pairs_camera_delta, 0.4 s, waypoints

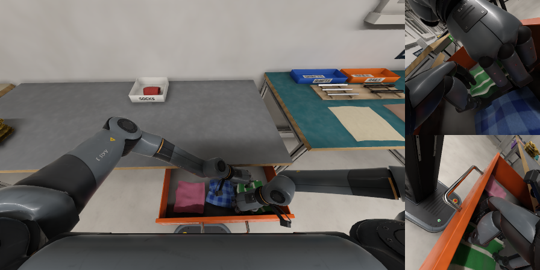R 186 324 595, 18 61 77, -98 11 14, 32, tips 17 22 123, 26 71 125, 6 71 124, -15 71 121. L 188 245 663, 18 59 79, -98 11 14, 33, tips 16 -22 123, 26 -71 124, 6 -71 124, -15 -72 121. Base. Head 0 52. Camera 1374, 0 -62 -79

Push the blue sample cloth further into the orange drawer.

R: position x=-9 y=-10 z=-11 rotation rx=+0.5 ry=-0.4 rz=+0.4 grip=-1 thumb thumb_x=+0 thumb_y=+0 thumb_z=+0 index index_x=+0 index_y=+0 index_z=+0 middle middle_x=+0 middle_y=+1 middle_z=+0 ring ring_x=+0 ring_y=+0 ring_z=+0 | L: position x=-8 y=-9 z=-12 rotation rx=+0.0 ry=-0.4 rz=+0.3 grip=+1 thumb thumb_x=+0 thumb_y=-1 thumb_z=+0 index index_x=+0 index_y=+0 index_z=+0 middle middle_x=+0 middle_y=+0 middle_z=+0 ring ring_x=+0 ring_y=+0 ring_z=+0 | base forward=+0 left=+0 turn_left=+0.0 | head pan=+0.1 tilt=+0.0
